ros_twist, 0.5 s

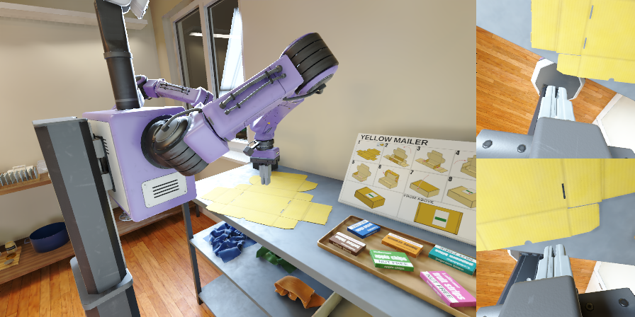R 422 -144 155, 0 0 -100, 29 -96 0, 4. L 361 126 247, -1 4 -100, 21 -98 -4, 4. Base. Camera -155 -670 469, 63 73 -27, 74 -67 -8

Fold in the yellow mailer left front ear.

right_twist: {linear: {x: 0.001, y: 0.001, z: -0.102}, angular: {x: -0.01, y: -0.01, z: 0.00}}
right_gripper: {position: 0.000}
left_twist: {linear: {x: -0.029, y: 0.020, z: -0.225}, angular: {x: 0.00, y: 0.00, z: 0.09}}
left_gripper: {position: 0.000}
cmd_vel: {linear: {x: 0.000, y: 0.000}, angular: {z: 0.000}}
